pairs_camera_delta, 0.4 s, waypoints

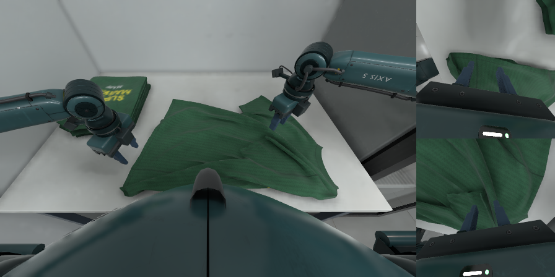R 230 -50 511, 0 57 82, 82 -47 33, 35. L -245 43 480, 0 58 81, 27 -78 56, 50. Base. Head 0 52. Camera 1278, 0 -62 -79

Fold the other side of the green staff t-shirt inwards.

R: position x=-1 y=+20 z=-1 rotation rx=-3.1 ry=-2.1 rz=-3.8 | L: position x=-11 y=+26 z=-3 rotation rx=-2.1 ry=-4.7 rz=-7.2 | base forward=+0 left=+0 turn_left=+0.0 | head pan=+0.0 tilt=-0.1
